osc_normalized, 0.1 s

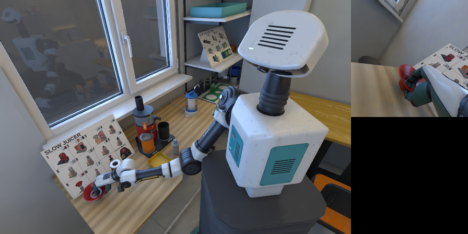R 652 -205 40, 36 1 -93, 93 2 36, 8, tips 15 36 123, 23 59 125, 6 59 125, -10 41 57, -21 40 52. Base. Camera 276 385 884, -5 -82 -57, -99 10 -5

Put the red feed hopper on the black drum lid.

[-0.007, -0.043, 0.107, -0.001, -0.005, -0.007, 1.00, 0.000, 0.000, 0.000, 0.000, 0.000, 0.000, 0.000, 0.000, 0.000, 0.000, 0.000, 0.000, 0.000, 0.000, 0.000, 0.000, 0.000, 0.000]
